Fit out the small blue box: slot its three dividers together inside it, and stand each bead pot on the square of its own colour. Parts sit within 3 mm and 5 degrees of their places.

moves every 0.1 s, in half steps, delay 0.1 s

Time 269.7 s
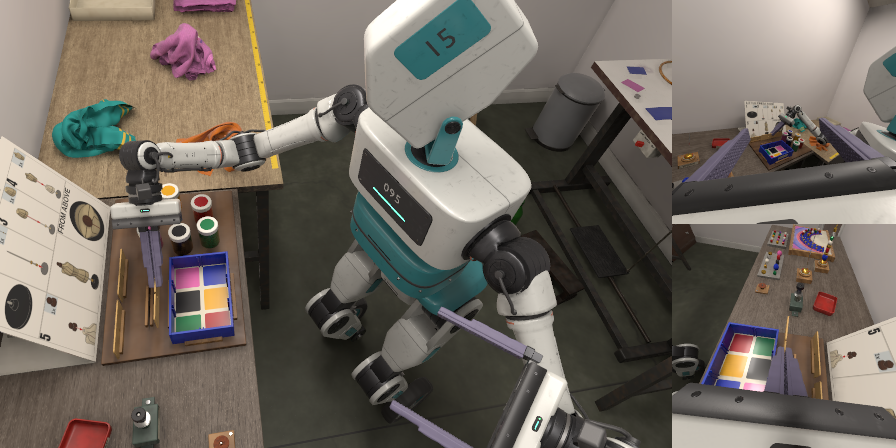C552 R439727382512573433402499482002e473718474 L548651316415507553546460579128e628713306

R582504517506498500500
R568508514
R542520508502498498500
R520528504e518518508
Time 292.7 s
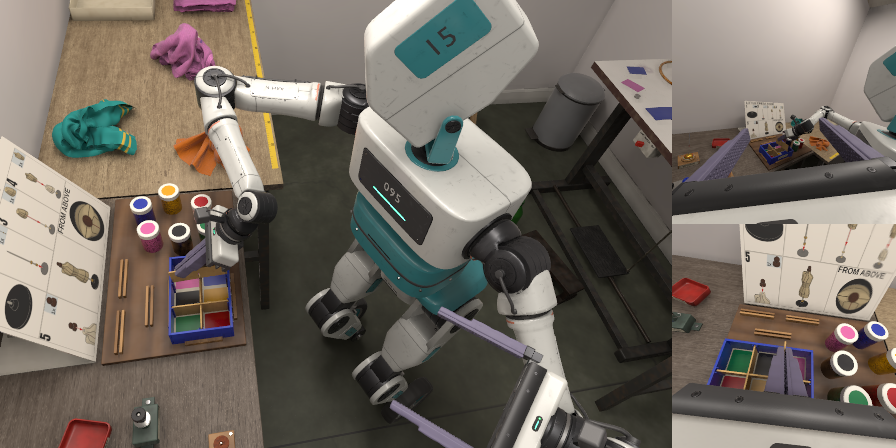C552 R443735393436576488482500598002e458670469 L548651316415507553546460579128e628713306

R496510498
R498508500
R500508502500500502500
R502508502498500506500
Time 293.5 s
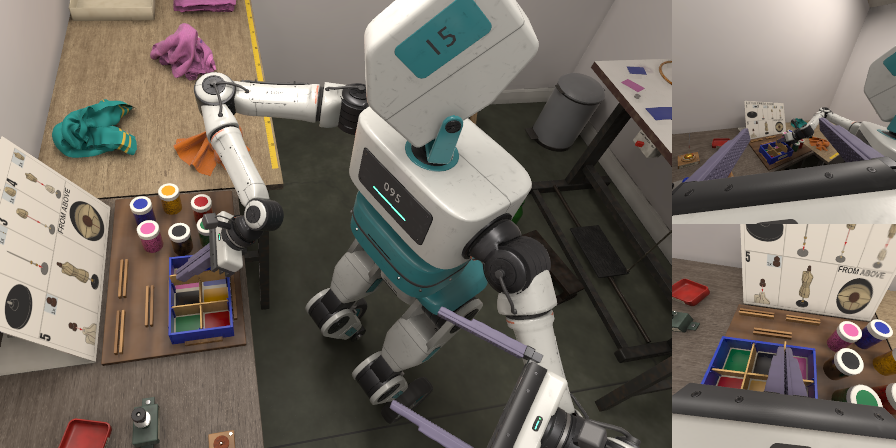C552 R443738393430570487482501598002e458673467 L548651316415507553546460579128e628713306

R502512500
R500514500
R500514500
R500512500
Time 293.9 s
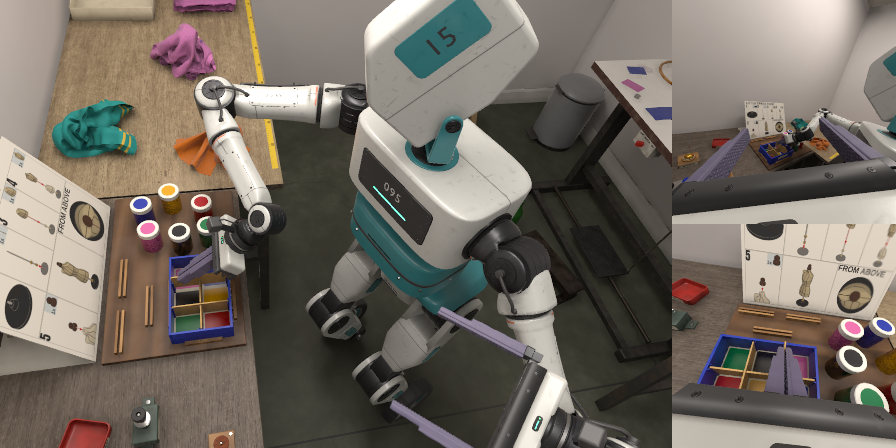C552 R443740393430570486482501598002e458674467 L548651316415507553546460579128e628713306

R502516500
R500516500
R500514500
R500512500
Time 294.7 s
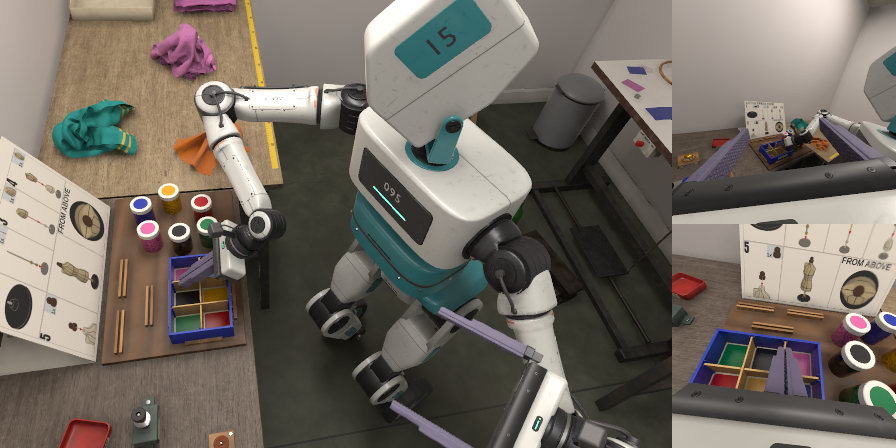C552 R443744393429570486482501598002e458677466 L548651316415507553546460579128e628713306

hold
R500500500500500500500
hold
hold
hold
R500500500500500500522
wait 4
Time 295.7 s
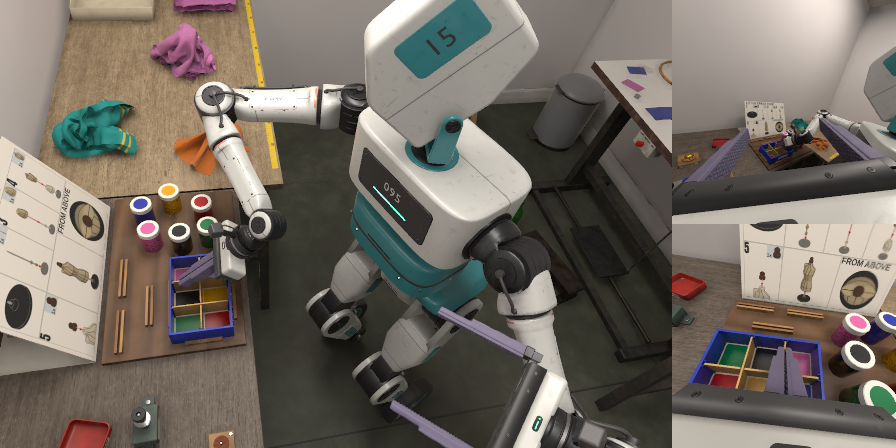C552 R443745393429569487482501598020e458677466 L548651316415507553546460579128e628713306

hold
R500496500
R506476502500500498500
R514452504500500498540
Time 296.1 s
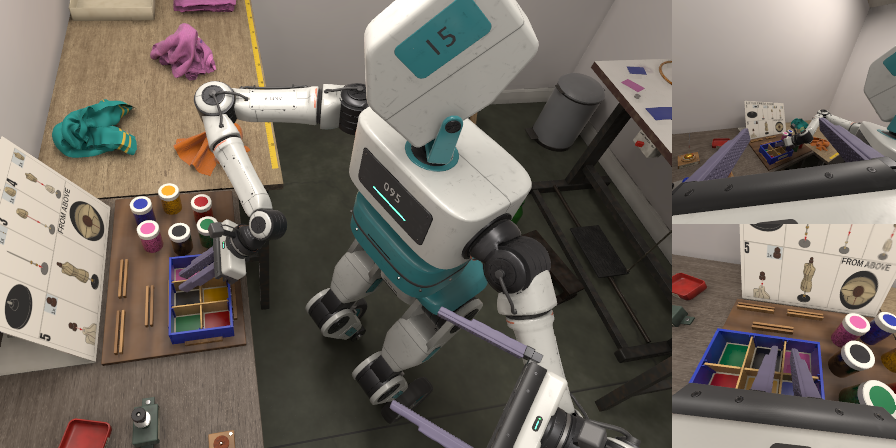C552 R444742393430570486482501598024e458676467 L547651316415507553546460579128e628713306

R516442516502494500540
R512444528502486500540
R506462532502476498540
R502480530502470496519
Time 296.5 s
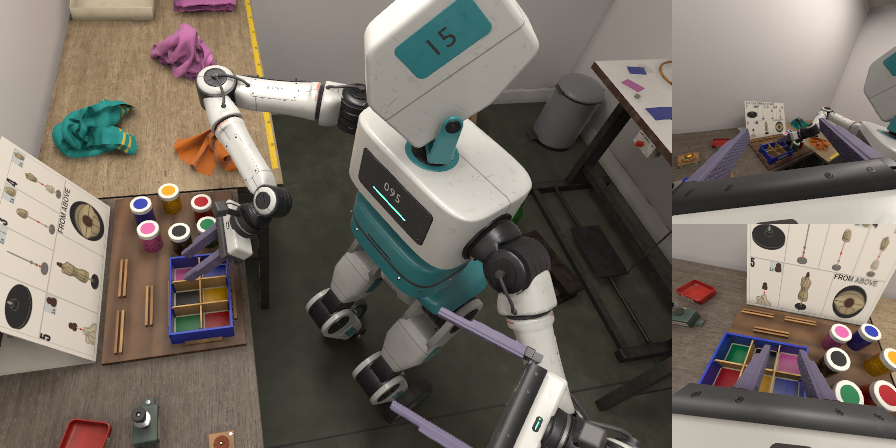C552 R446731398432571480471500596069e459670477 L548651316415507553546460579128e628713306

R498490534502466496500
R498492538502464496500
R500492538504464498500
R502494538504466498500
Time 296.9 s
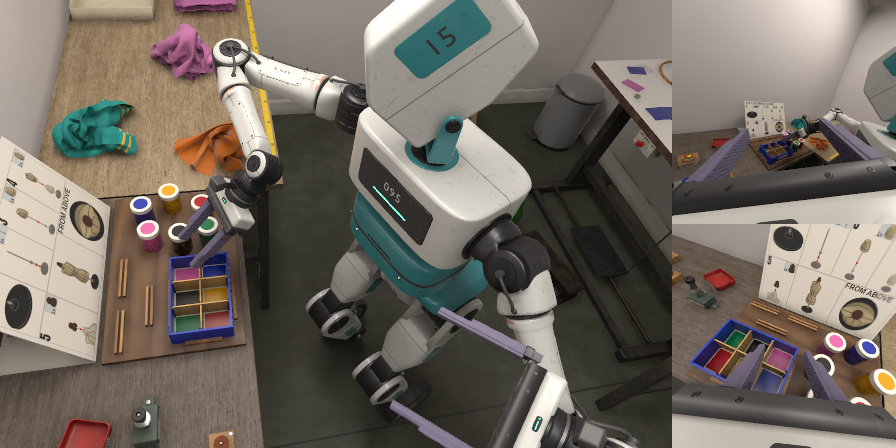C552 R446729406442573464447499585070e466669502 L548651316415507553546460579128e628713306

R502494540502466496500
R504492542502464496500
R508492546502464498500
R512492550504466498500
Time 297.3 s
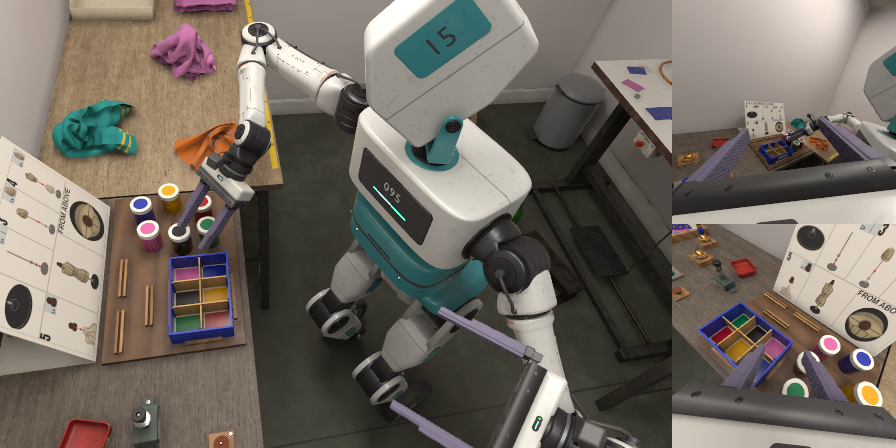C552 R447727415455575451426499568070e482672523 L548651316415507553546460579128e628713306

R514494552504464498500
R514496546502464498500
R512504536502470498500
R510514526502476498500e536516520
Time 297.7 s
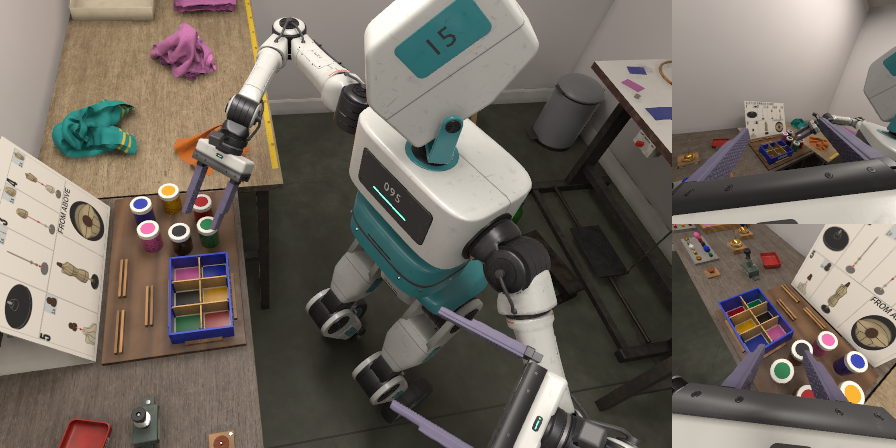C552 R451727425469576443412500547070e497675534 L548651316415507553546460579128e628713306

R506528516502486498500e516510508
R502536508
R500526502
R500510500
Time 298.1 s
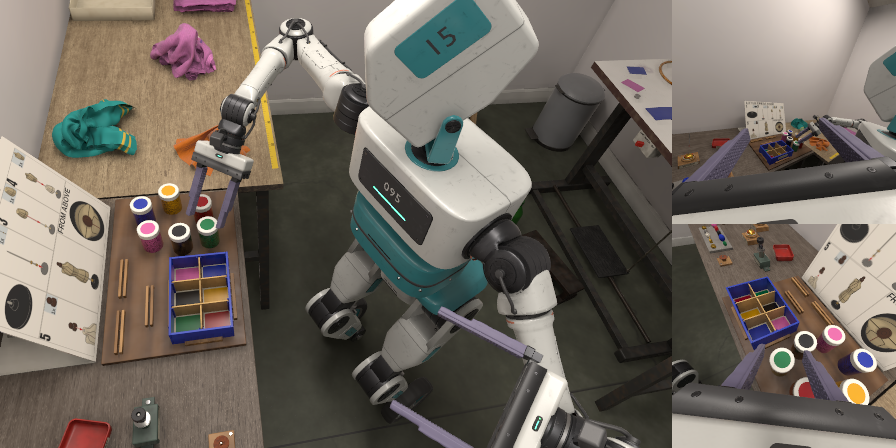C552 R451732427474577441409500541070e499676536 L548651316415507553546460579128e628713306

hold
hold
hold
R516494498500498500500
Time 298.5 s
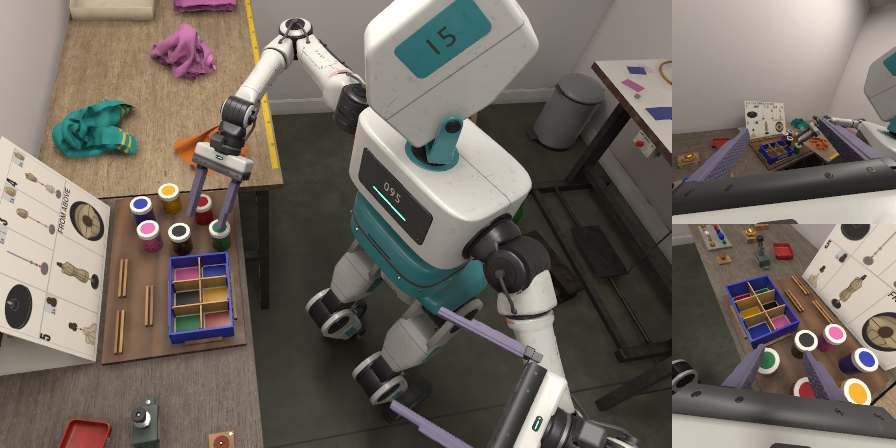C552 R451733428474577442409500542070e499676536 L548651316415507553546460579128e628713306

R530490494498494502500
R530494494496484502500
R524502494496478502500
R516506494496480502500
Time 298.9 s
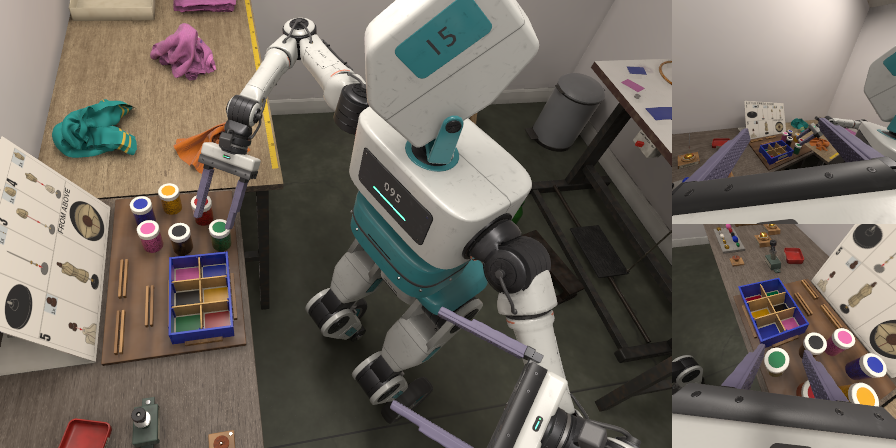C552 R457732426479575438405500532070e502676537 L548651316415507553546460579128e628713306

R512506496496484500500
R508502500498492500500
R502500500
hold
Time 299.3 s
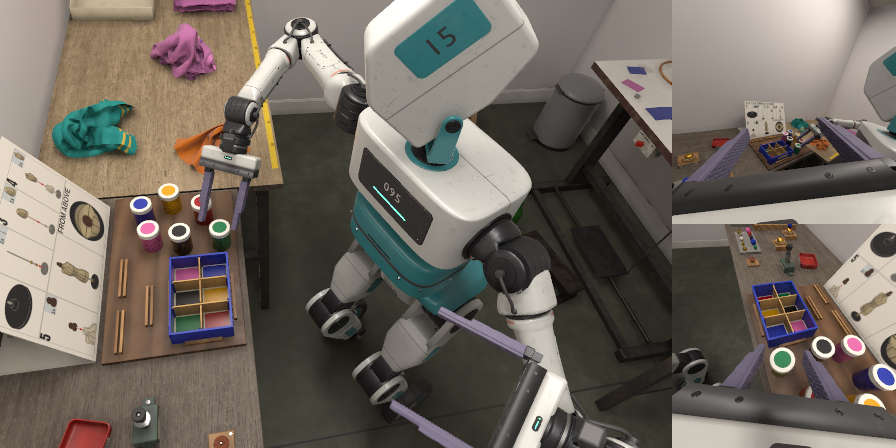C552 R459733426483574435403500525070e503676537 L548651316415507553546460579128e628713306

hold
R500502500
R500506500
R500510500
R500512500
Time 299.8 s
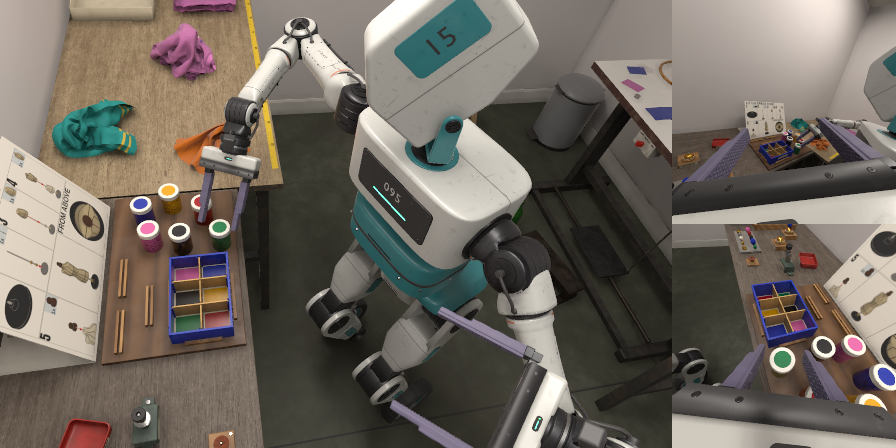C552 R459734426483574435403500525070e502676537 L548651316415507553546460579128e628713306

R502512500
R500510500
R500510500
R500512502
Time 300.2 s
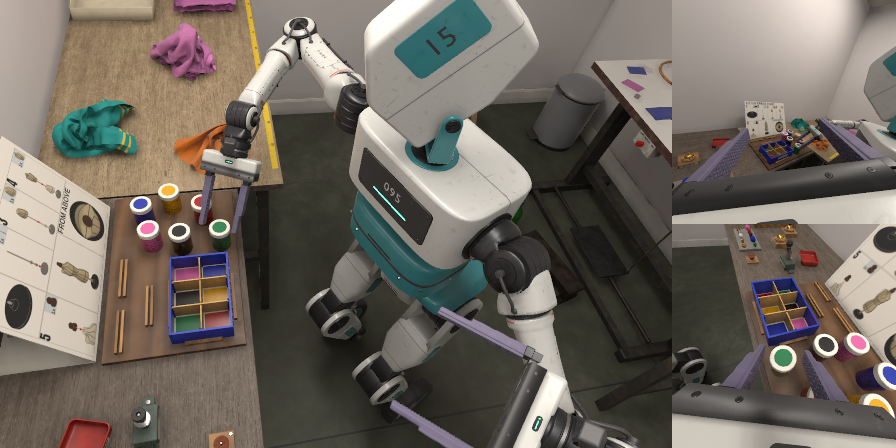C552 R459736426483574435403500525070e502676537 L548651316415507553546460579128e628713306

R500512500
R500510500
R500510500
hold
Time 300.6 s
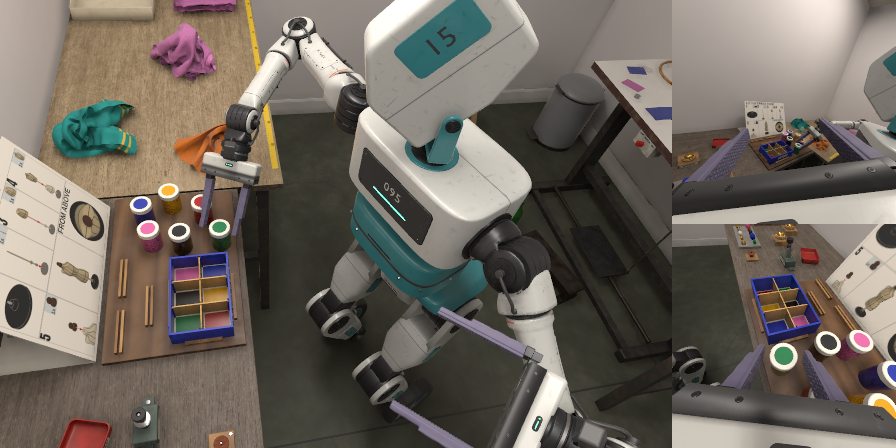C552 R459739426483574435403500525070e502676537 L548651316415507553546460579128e628713306

hold
hold
R500500500500500500474
hold
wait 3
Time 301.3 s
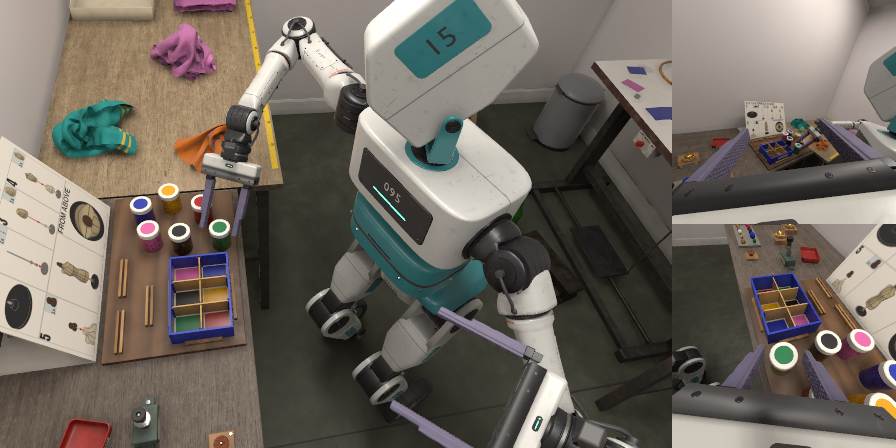C552 R459739426483574435403500525050e501675537 L548651316415507553546460579128e628713306

R500500500
R500484500
R500456500
R500428498e506510500
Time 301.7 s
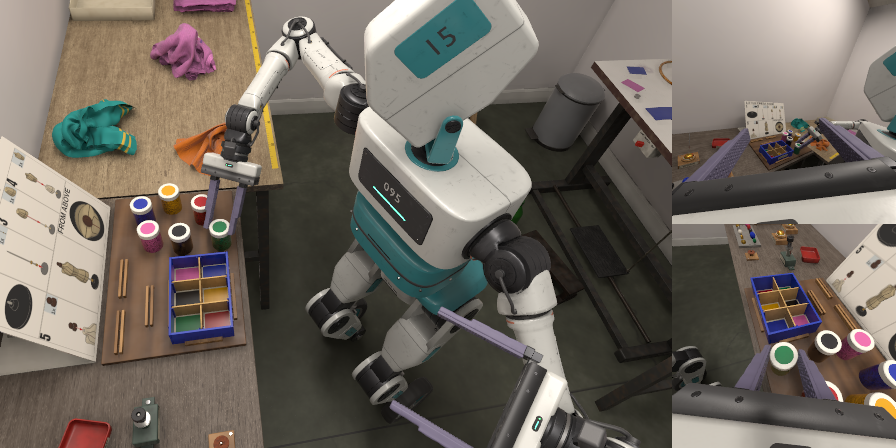C552 R459736426483574435403500525049e502676537 L547651316415507553546460579128e628713306

R498408494
R494410474500502500500
R490432442500510500500
R483458416498516500500
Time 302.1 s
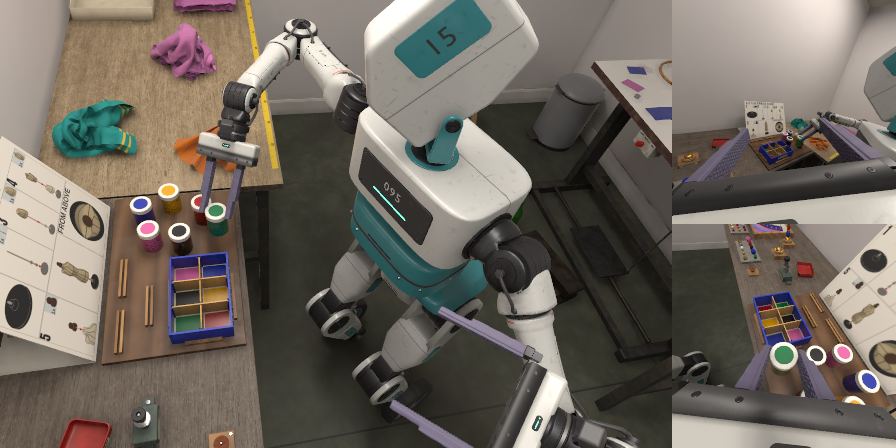C552 R458718422482575436404500527049e495674533 L548651316415507553546460579128e628713306

R481482402498516500500
R481496396498518500500
R479500396498518502500
R481500398498518502500e425464392
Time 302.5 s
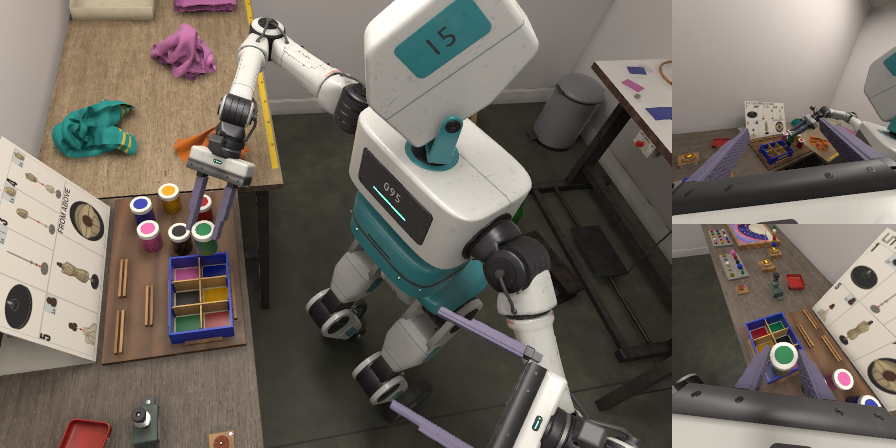C552 R454714400474575439408500539049e473667513 L547651316415507553546460579128e628713306

R481500398500518500500
R479500400500518500500
R481502406498520500500
R486508426498516502500
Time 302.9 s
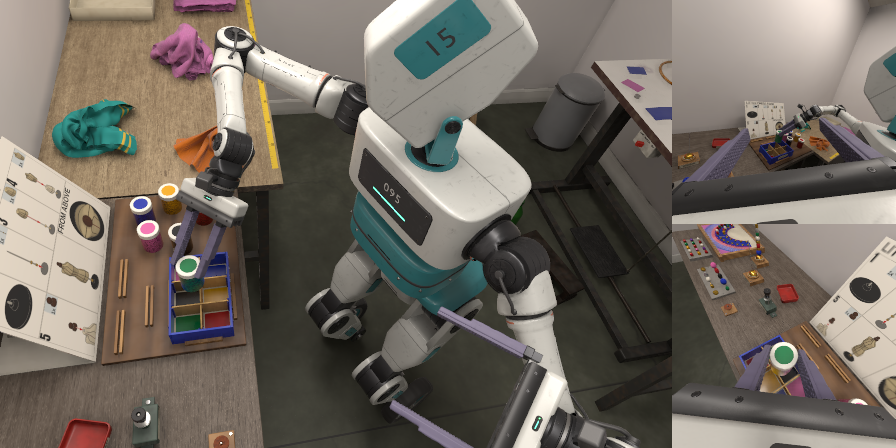C552 R450715378466575443414500552049e461661487 L547651316415507553546460579128e628713306

R490522454
R494524480500502500500
R498514496
hold
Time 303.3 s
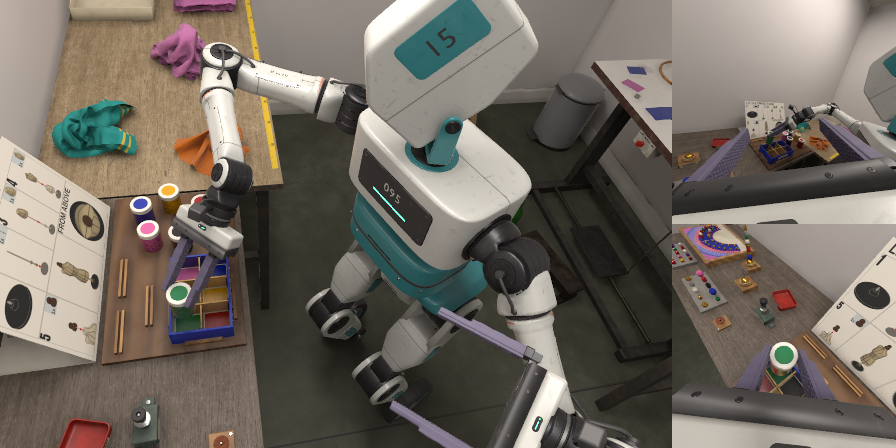C552 R448718369462574445417500556049e460662479 L547651316415507553546460579128e628713306

R500500500
hold
R498510500
R500532500
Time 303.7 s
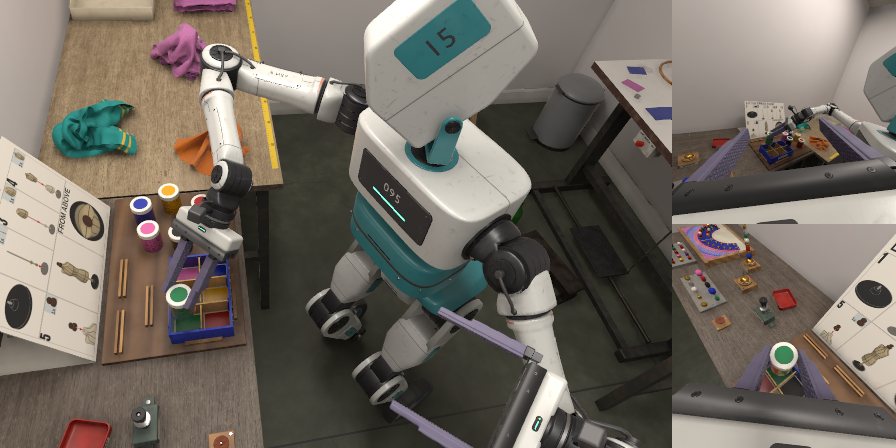C552 R448719369462574445417500556049e459663479 L548651316415507553546460579128e628713306

R500550500498500500500
R500560500e498524496
R500558502
R500546502
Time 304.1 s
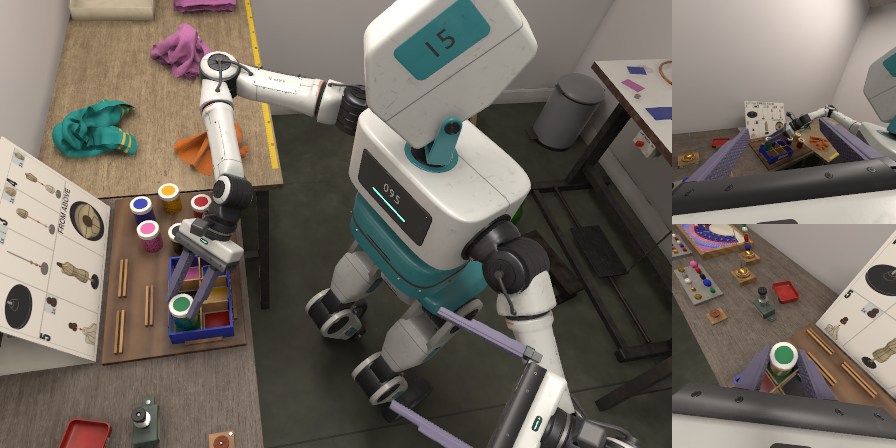C552 R448732368462574444417500556049e459668478 L547652316415507553546460579128e628713306

R500534500
R502526500
R502518500500500500510
R500508500500500500508
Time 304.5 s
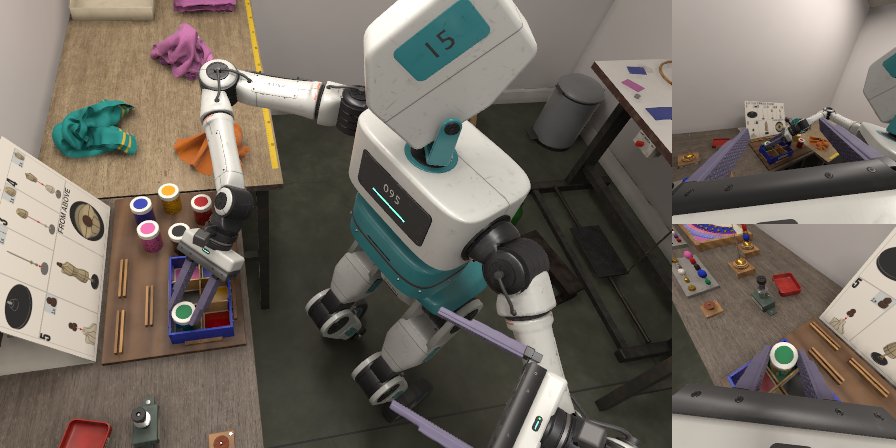C552 R448738368462574444417500556049e459672478 L548651316415507553546460579128e628713306

hold
hold
R500502502
hold
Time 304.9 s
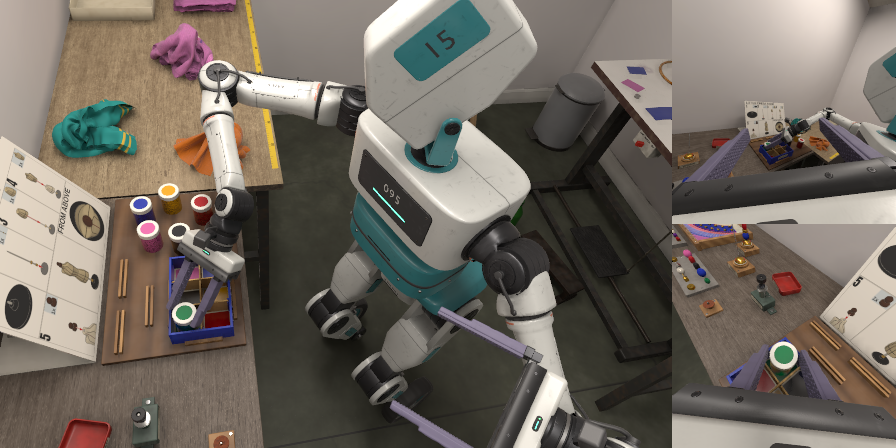C552 R448738369462574444417500556057e459672478 L548652316415507553546460579128e628713306

hold
hold
R504472506
R508444518500500500513
R502438546500504500500
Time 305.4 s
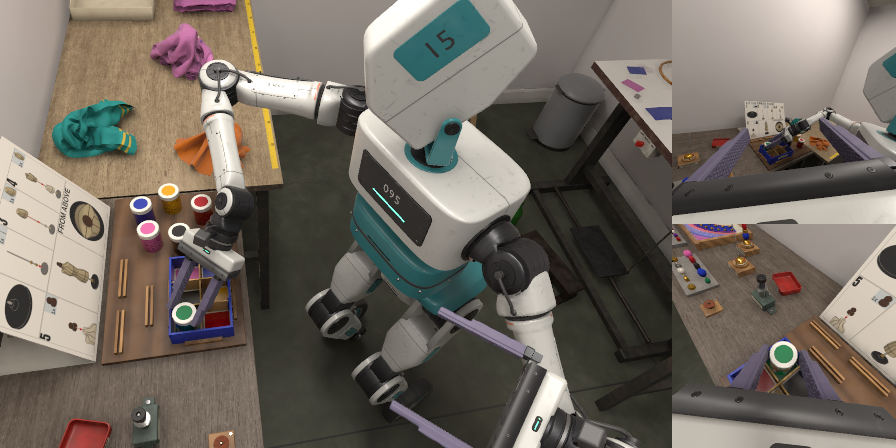C552 R449734370462574444417500556057e459669480 L547652316415507553546460579128e628713306

R492448572500510500500
R481470590500512502500e527488584
R473490598498514502500e535502594
R471500602498516500500e543516596
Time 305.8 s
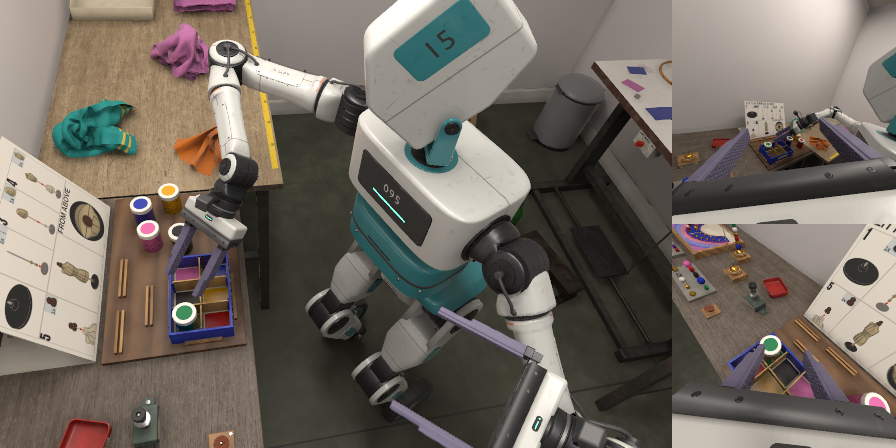C552 R446725386457573447422500562070e465667499 L548652316415507553546460579128e628713306

R471502604500516500500e551516592
R473502604500516502500
R473502600500516502500
R475512586500514502500
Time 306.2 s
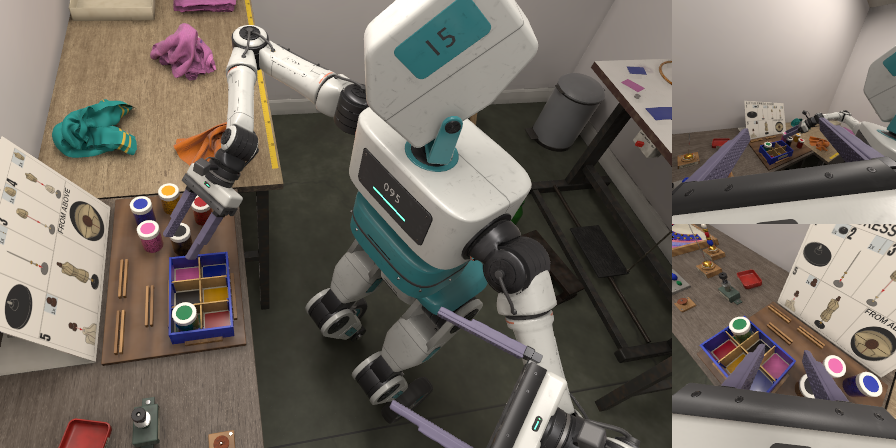C552 R440725409451572451430500571070e478671519 L548652316415507553546460579128e628713306

R476520566498510500500
R482532538500506500500
R490538514
R496526502
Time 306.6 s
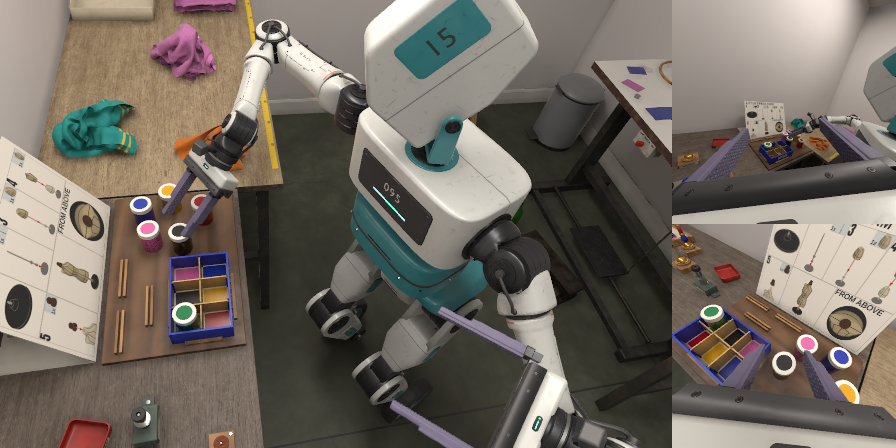C552 R436730422447572454434500576070e485673526 L548651316415507553546460579128e628713306

R498508500
hold
hold
hold
R500504500
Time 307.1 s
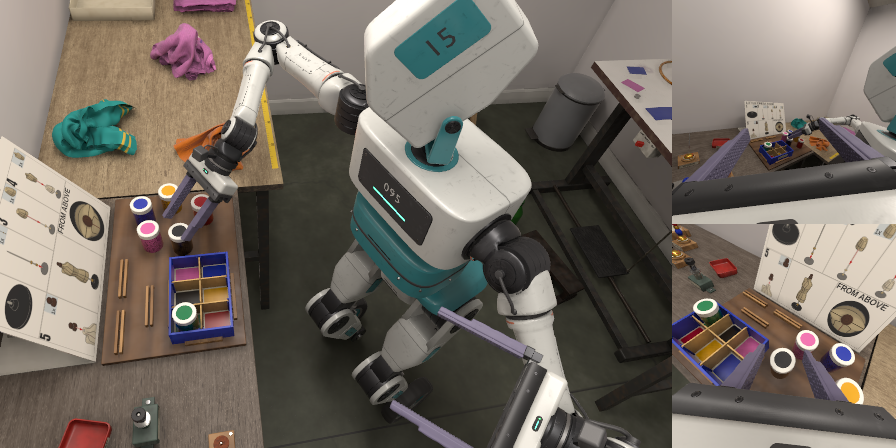C552 R436733422447572454435500576070e484673526 L548651316415507553546460579128e628713306

R498510500
R498512500
R500512500
R502512500
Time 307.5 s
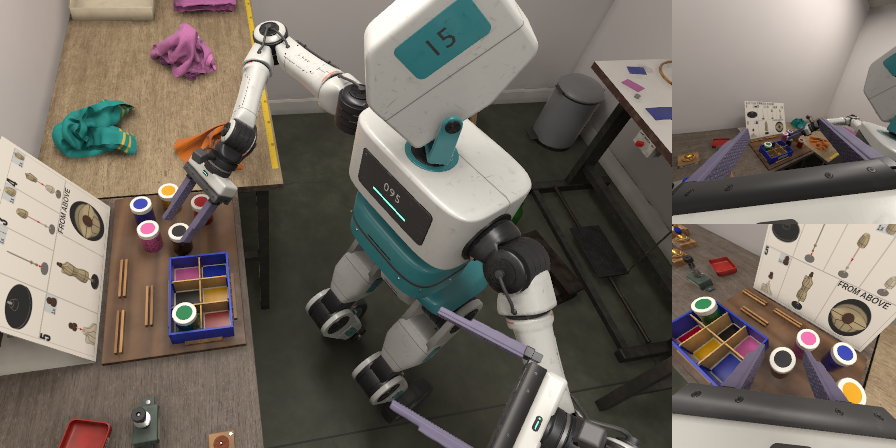C552 R435735422447572454435500576070e484674525 L548651316415507553546460579128e628713306

R500512500
R500510500
R500510500
R500510500
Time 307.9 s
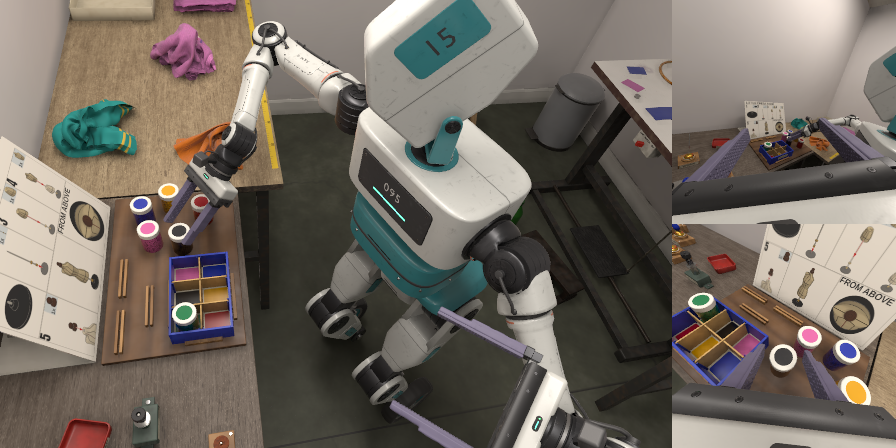C552 R435737422447572454435500576070e484674525 L548651316415507553546460579128e628713306

R500510500
R500508500
hold
R500500500
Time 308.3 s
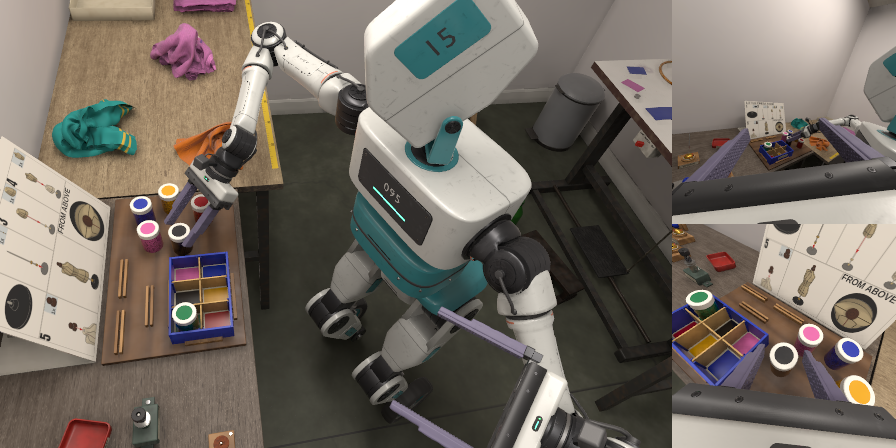C552 R435739422447572454435500576070e483674525 L548651316415507553546460579128e628713306

hold
R500498500500500500474
hold
R500500500
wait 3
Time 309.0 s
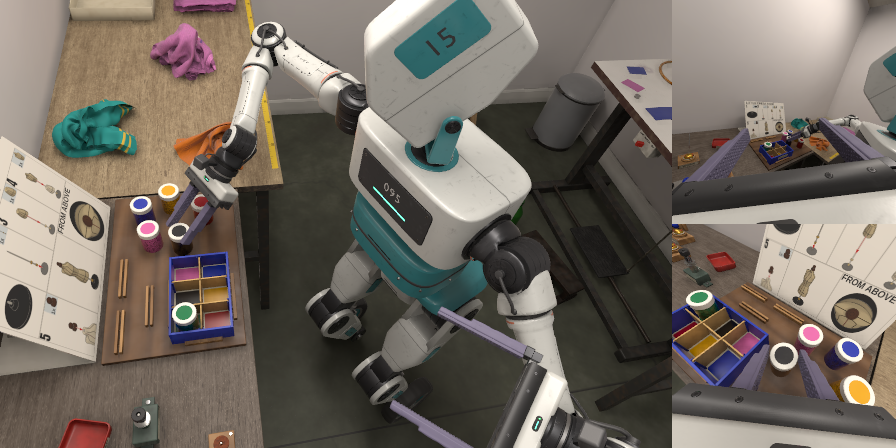C552 R435739422447572454435500576049e483674525 L548651316415507553546460579128e628713306

R500496500
R500470500500500500494
R500436498
R502410494
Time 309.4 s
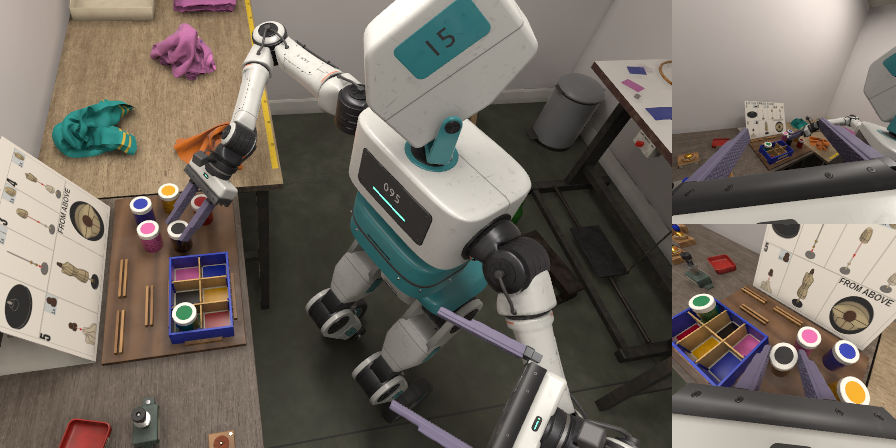C552 R435732422447572455435500576049e484673526 L547651316415507553546460579128e628713306

R504402484
R510422454500492500500
R519450420500482500500e450476446 Le500500498
R523476398500480502500e440468430
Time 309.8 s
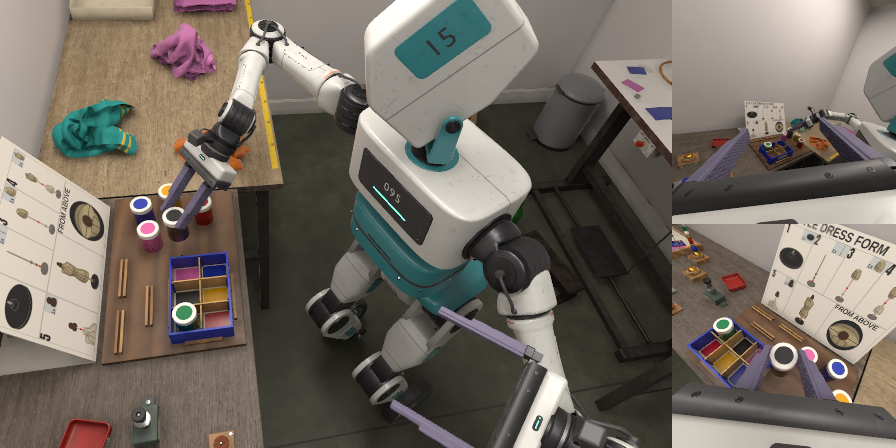C552 R438715412451572451430500571049e478670519 L548651316415507553546460579128e628713306

R525490392498480502500
R527498394498478500500
R525504406498478500500
R520516434498486500500
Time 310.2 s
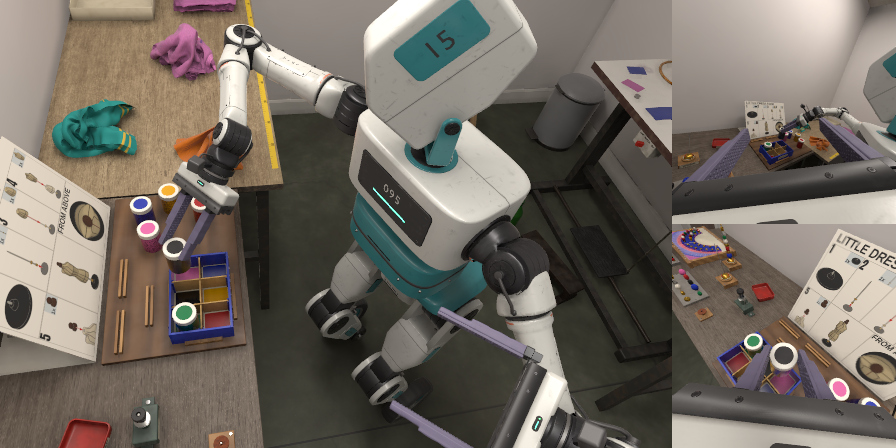C552 R444715389459572444419500559049e466665502 L547651316415507553546460579128e628713306

R512526464500494500500
R504518486
hold
hold
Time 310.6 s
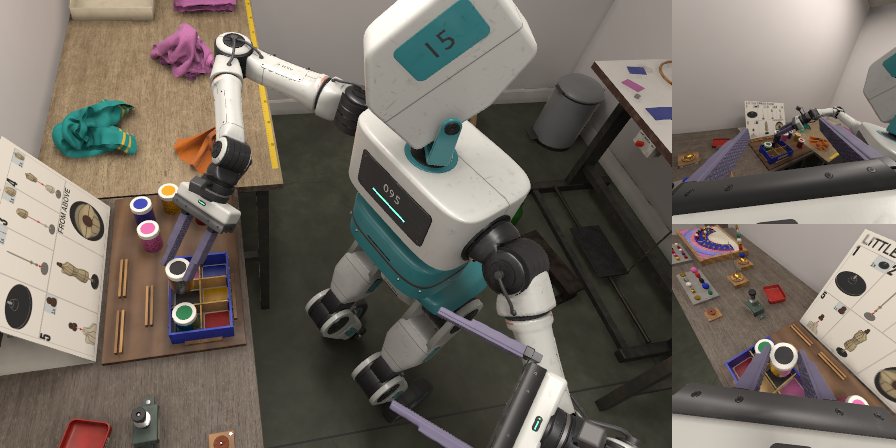C552 R445718384460572443418500557049e464666497 L548651316415507553546460579128e628713306

hold
hold
R500522500
R500544500
R500558500e498516496
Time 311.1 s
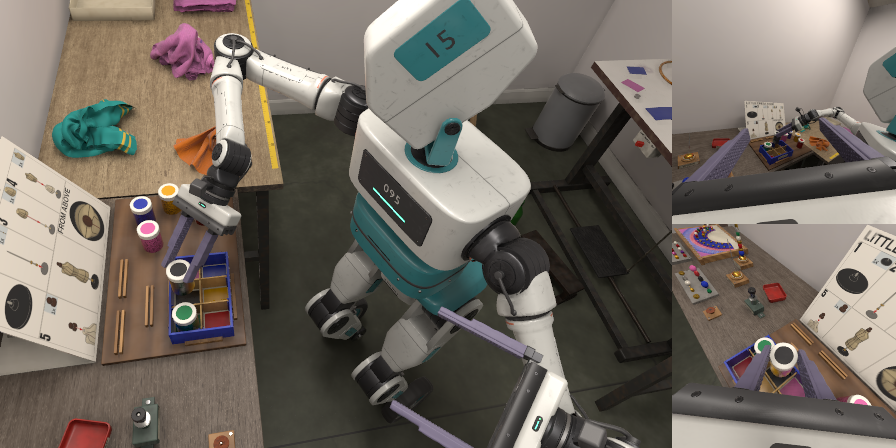C552 R445723384460572443418500557049e464668497 L548651316415507553546460579128e628713306

R502560500498498500500
R500550500
R500540502500500500500
R500532500
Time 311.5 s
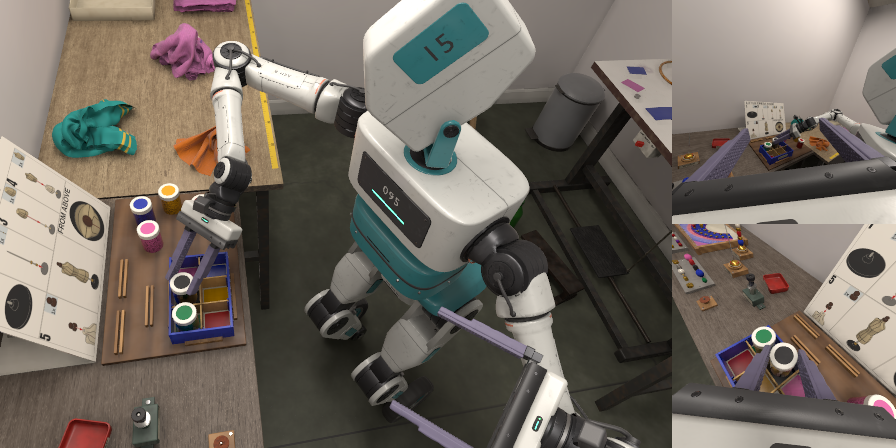C552 R445735384461572442417500556049e464672496 L547651316415507553546460579128e628713305

R500524500500500500510
R500512500500500500508
hold
hold
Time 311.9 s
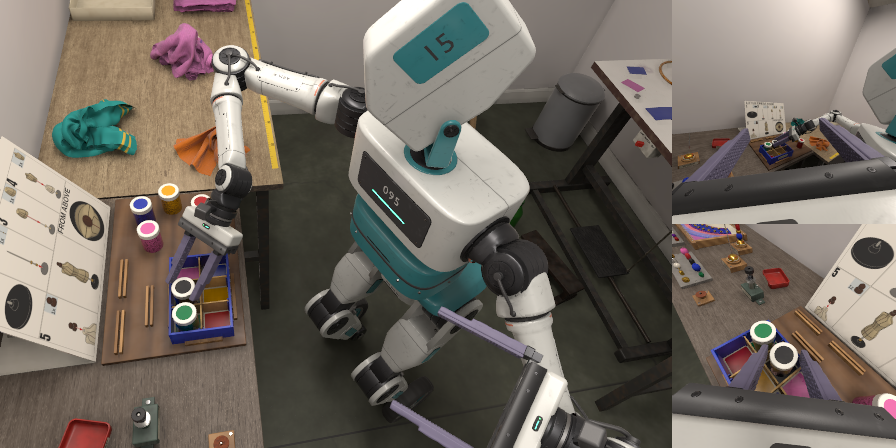C552 R445738384461572442417500556059e463674496 L548651316415507553546460579128e628714305

hold
hold
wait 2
R504474508
R506448518500500500513
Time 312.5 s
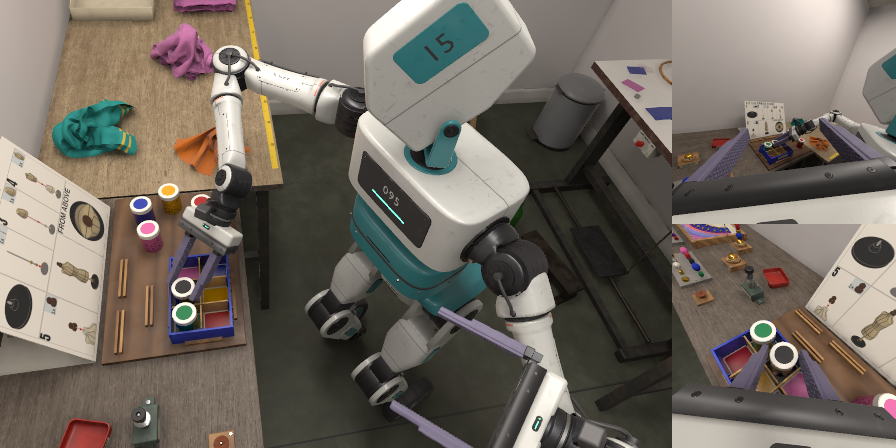C552 R445736384461572442417500556057e464673497 L547652316415507553546460579128e628714305

R494438536500496500500
R476446554500492500500
R458468566498488500500
R444490572498484500500
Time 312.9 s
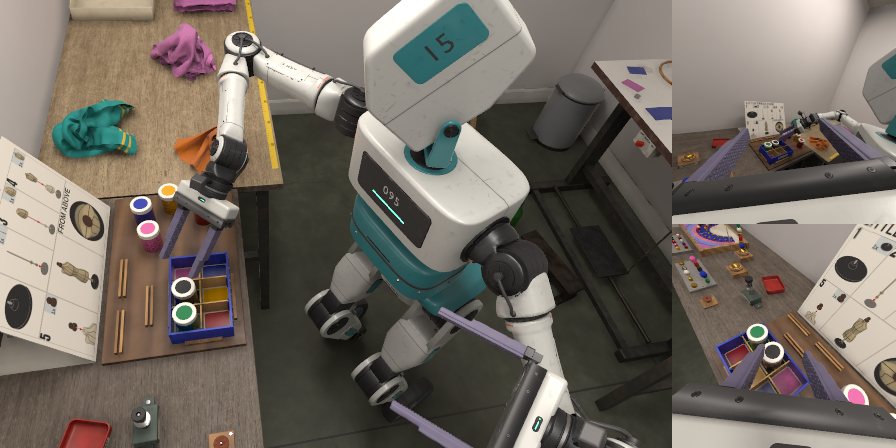C552 R441725395464571440414500552070e471671511 L548651316415507553546460579128e628714305

R438500574498484500500
R438500576500484502500
R440500576500484502500
R442504572498484502500
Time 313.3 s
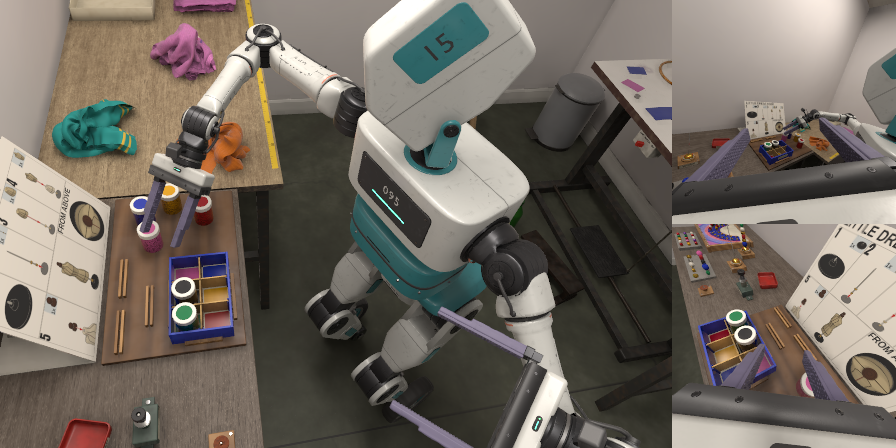C552 R427725412471570435409500541070e481674523 L548651316415507553546460579128e628714305

R450512558498486502500
R462522542500490502500
R476532522502494500500
R488538506
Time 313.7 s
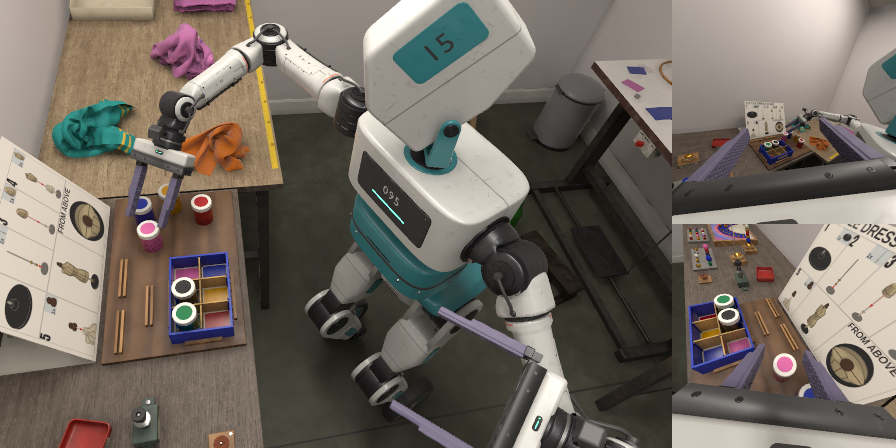C552 R418729422476570432406500534070e483675525 L548651316415507553546460579128e628714305

R496524498
R498508500
hold
hold
R502502500
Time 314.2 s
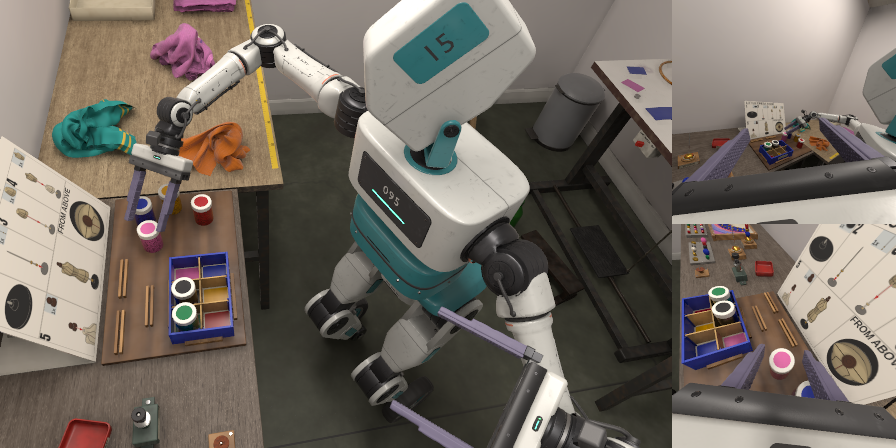C552 R418732422476570433406500534070e483675524 L548651316415507553546460579128e628714305

R502504500
R502510500
R500512500
R500512500
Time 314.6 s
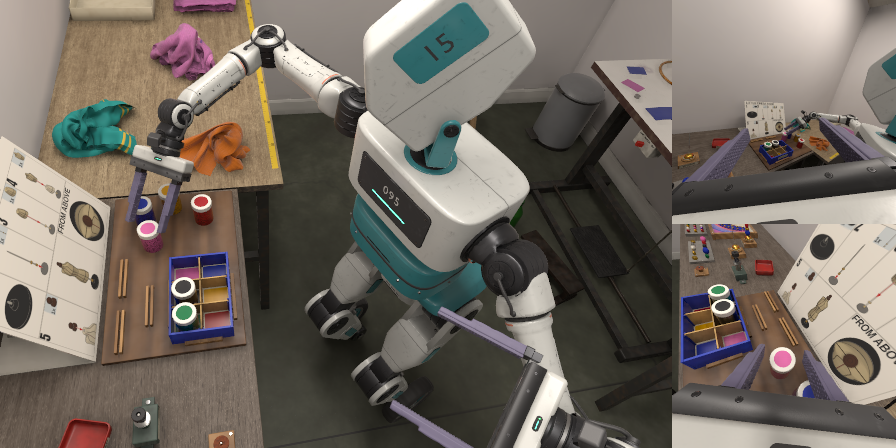C552 R418734422476570433406500534070e482675524 L548651316415507553546460579128e628714305

R500512500
R500512500
R500510500
R500510500
